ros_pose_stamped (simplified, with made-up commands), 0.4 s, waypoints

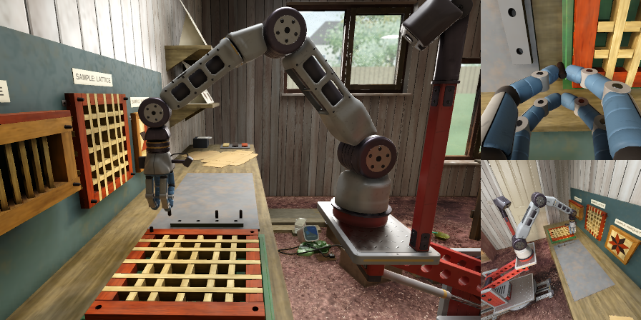R 879 102 956, 0 0 -100, 0 100 0, 4, tips 19 -8 147, 18 12 147, -18 6 145, -18 -6 145. Camera 657 808 1245, 1 -97 -23, -100 -1 0
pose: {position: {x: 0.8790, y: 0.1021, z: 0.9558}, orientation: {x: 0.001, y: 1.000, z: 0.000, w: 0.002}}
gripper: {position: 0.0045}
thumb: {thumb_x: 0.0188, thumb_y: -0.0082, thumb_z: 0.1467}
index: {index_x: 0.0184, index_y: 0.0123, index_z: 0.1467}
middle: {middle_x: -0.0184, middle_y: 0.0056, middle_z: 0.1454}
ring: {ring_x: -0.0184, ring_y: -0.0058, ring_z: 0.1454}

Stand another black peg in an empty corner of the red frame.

pose: {position: {x: 0.9003, y: 0.2536, z: 0.9559}, orientation: {x: -0.003, y: 1.000, z: 0.003, w: -0.003}}
gripper: {position: 0.0000}
thumb: {thumb_x: 0.0188, thumb_y: 0.0021, thumb_z: 0.1420}
index: {index_x: 0.0184, index_y: -0.0028, index_z: 0.1407}
middle: {middle_x: -0.0184, middle_y: -0.0054, middle_z: 0.1403}
ring: {ring_x: -0.0184, ring_y: 0.0053, ring_z: 0.1402}
